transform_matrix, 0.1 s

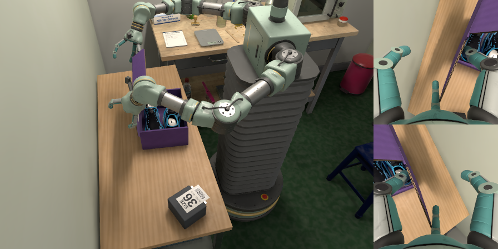R 682 -180 1150, 41 45 -79, 66 -74 -8, 110, tips 0 -63 147, 55 32 147, -54 32 146. L 687 196 1149, 39 -46 -80, -69 -72 8, 110, tips 0 63 147, 55 -32 147, -54 -32 147. Base. Camera 563 1059 1941, -10 -68 -72, -99 15 -1
right matrix: 0.626 0.664 0.409 0.682 0.495 -0.743 0.449 -0.180 0.602 -0.079 -0.794 1.150; gripper: 0.110; thumb: 0.000 -0.063 0.147; index: 0.055 0.032 0.147; middle: -0.054 0.032 0.146
left matrix: 0.609 -0.691 0.389 0.687 -0.518 -0.718 -0.465 0.196 0.600 0.082 -0.796 1.149; gripper: 0.110; thumb: 0.000 0.063 0.147; index: 0.055 -0.032 0.147; middle: -0.054 -0.032 0.147
base: 0.000 0.000 0.000

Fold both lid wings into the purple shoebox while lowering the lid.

right matrix: 0.786 0.463 0.410 0.669 0.288 -0.860 0.420 -0.188 0.548 -0.212 -0.809 1.150; gripper: 0.109; thumb: 0.000 -0.062 0.147; index: 0.054 0.031 0.147; middle: -0.054 0.031 0.146
left matrix: 0.780 -0.487 0.392 0.674 -0.314 -0.848 -0.428 0.204 0.541 0.211 -0.814 1.149; thumb: 0.000 0.062 0.146; middle: -0.055 -0.032 0.146
